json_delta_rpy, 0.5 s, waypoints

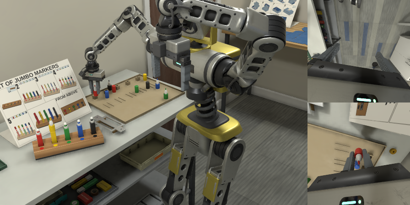R 175 -629 81, 0 -1 -100, 58 -82 1, 24. L 389 259 517, 0 0 -100, 0 100 0, 110. Base. Camera 971 969 935, -52 -71 -47, -79 61 -4

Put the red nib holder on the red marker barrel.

{"right": {"position": {"x": 106.6, "y": 61.6, "z": 72.6}, "rotation": {"roll": 0.3, "pitch": -0.1, "yaw": 34.2}, "grip": 0.00}, "left": {"position": {"x": 0.4, "y": -0.1, "z": -0.1}}}
